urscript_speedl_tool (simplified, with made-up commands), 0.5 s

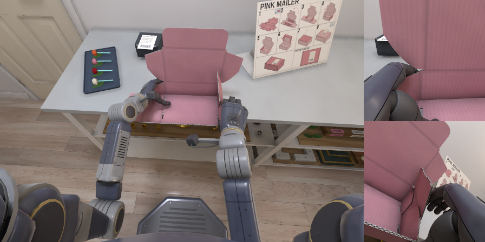R 145 477 323, 11 84 52, 19 -54 82, 67, tips 15 3 124, 20 86 125, 4 83 125, -12 84 122, -27 83 110. L -65 536 475, 63 71 32, 18 27 -95, 68, tips 15 -6 124, 21 -88 125, 4 -89 125, -12 -90 122, -27 -92 108. Base. Camera 564, 0 85 53, 100 0 0

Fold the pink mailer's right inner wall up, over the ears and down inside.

right: speedl(in_tool([0.001, 0.013, 0.005, -0.11, 0.03, -0.05]), a=5)
right: rq_move(97)
right: set_thumb([0.000, 0.000, 0.000])
right: set_index([-0.001, -0.004, 0.000])
right: set_middle([0.000, -0.010, 0.000])
right: set_ring([0.000, -0.010, 0.000])
right: set_little([0.000, -0.007, 0.000])
left: speedl(in_tool([0.000, 0.000, 0.000, 0.00, 0.00, 0.00]), a=5)
left: rq_move(55)
left: set_thumb([0.000, 0.002, -0.001])
left: set_index([-0.002, -0.002, -0.001])
left: set_middle([0.000, 0.000, 0.000])
left: set_ring([0.000, 0.000, 0.000])
left: set_little([0.000, 0.000, 0.000])
set_base([0.000, 0.000, 0.000])
